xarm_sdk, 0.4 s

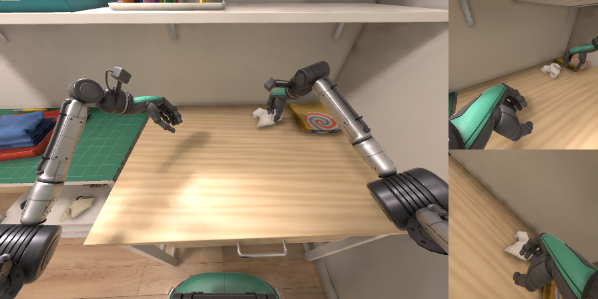R 682 -196 112, 2 0 -100, 99 16 2, 37, tips 14 21 124, 21 73 125, 4 73 126, -13 74 121, -28 75 109. L 567 164 153, -11 -57 -82, -98 21 -2, 32, tips 15 -23 125, 21 -70 126, 4 -70 125, -13 -71 122, -27 -73 110. Base. Head 0 36. Camera 169 0 457, 68 0 -73, 0 -100 0
right.set_servo_cartesian([681.9, -196.0, 111.6, 178.8, 0.2, 98.9])
right.set_gripper_position(328)
right.move_thumb(14.5, 21.0, 124.4)
right.move_index(20.9, 73.0, 125.5)
right.move_middle(4.2, 73.1, 125.6)
right.move_ring(-12.9, 73.5, 121.5)
right.move_little(-28.0, 75.4, 109.3)
left.set_servo_cartesian([567.3, 163.9, 152.8, -178.8, -35.3, -102.6])
left.set_gripper_position(284)
left.move_thumb(14.8, -23.1, 124.5)
left.move_index(20.8, -70.2, 125.7)
left.move_middle(4.0, -70.2, 125.4)
left.move_ring(-12.8, -70.6, 122.0)
left.move_little(-27.5, -72.6, 109.5)
base.move(0.0, 0.0, 0.0)
head.move(0.0, 36.0)

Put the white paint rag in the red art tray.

right.set_servo_cartesian([693.0, -206.0, 108.1, 179.3, 0.1, 97.9])
right.set_gripper_position(330)
right.move_thumb(14.7, 21.2, 124.4)
right.move_index(20.8, 73.0, 125.5)
right.move_middle(4.2, 72.5, 125.6)
right.move_ring(-12.9, 73.7, 121.5)
right.move_little(-27.9, 75.7, 109.3)
left.set_servo_cartesian([563.7, 175.2, 154.5, -179.4, -40.0, -102.7])
left.set_gripper_position(286)
left.move_thumb(14.7, -23.2, 124.5)
left.move_index(20.9, -70.1, 125.7)
left.move_middle(4.0, -70.7, 125.4)
left.move_ring(-12.8, -71.2, 121.9)
left.move_little(-27.4, -73.2, 109.5)
